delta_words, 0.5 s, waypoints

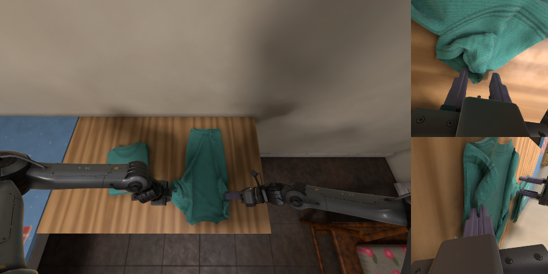R 108 778 53, -82 57 0, -55 -79 -26, 3. L -176 785 58, 10 99 0, 0 0 -100, 36. Base. Head 0 66. Camera 815, 0 91 41, 100 0 0

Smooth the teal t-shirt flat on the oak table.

R right 0 tipaway 0 close 2 L right 14 up 41 away 3 tipright 3 B500500500
